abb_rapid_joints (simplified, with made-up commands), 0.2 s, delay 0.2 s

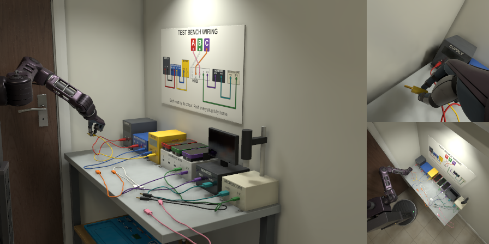R joints 103 -2 122 112 -40 -54 -75, 455 -437 97, 26 17 -95, 56 -83 1, 2, tips 13 28 105, 16 46 106, 6 38 53, -9 35 47, -18 35 43. Torso joints 641. Base. Camera -1514 -351 523, 95 -25 -19, -26 -97 0
MoveAbsJ [103.3,-1.7,122.5,111.9,-40.4,-54.0,-74.9], v10, fine, tool0;
g_MoveTo 1.7;
Set_thumb [12.7,27.5,104.8];
Set_index [15.6,45.6,106.1];
Set_middle [5.6,38.1,52.6];
Set_ring [-8.7,35.3,47.2];
Set_little [-18.2,34.9,42.8];
Set_torso [641.2];
Set_base [0.0,0.0,0.0];

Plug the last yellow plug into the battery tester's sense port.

MoveAbsJ [123.2,-1.4,123.7,115.2,-56.6,-43.7,-73.9], v400, fine, tool0;
g_MoveTo 0.0;
Set_thumb [16.3,49.9,95.7];
Set_index [18.7,22.5,94.1];
Set_middle [5.6,38.1,52.5];
Set_ring [-9.0,35.5,46.9];
Set_little [-18.0,35.2,42.5];
Set_base [0.0,-0.2,0.0];
